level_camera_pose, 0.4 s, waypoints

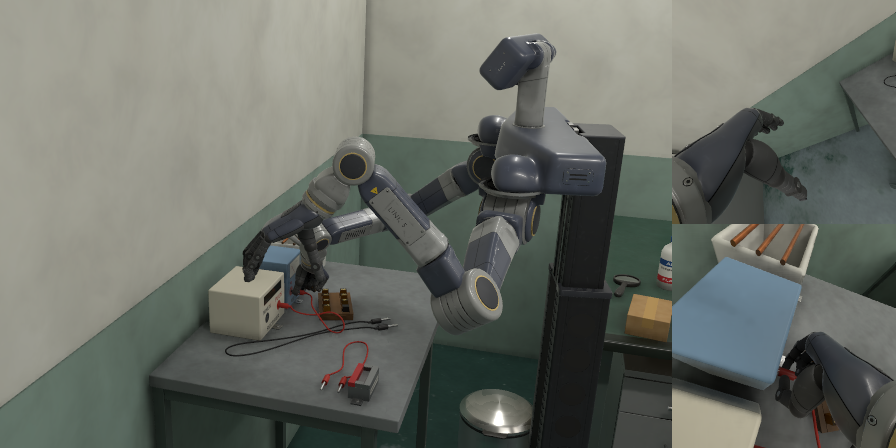R -90 840 1842, -37 93 -5, 37 20 91, 1, tips 15 35 106, 18 57 108, 6 45 63, -10 43 56, -22 41 51. L -77 490 1168, 0 100 0, 99 0 -12, 96, tips 15 12 123, 21 -106 124, 4 -106 125, -13 -107 122, -28 -104 102. Base. Camera 874, 1 32 95, 100 -2 0
R477710710463593495537520591001t500500500i500500500m500500500r500500500l500500500 L481623542500600500599500488096t500500500i500500500m500500500r500500500l500500500 B500500500

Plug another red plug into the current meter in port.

R473710712462592495537521591000t505520488i504481487m500500501
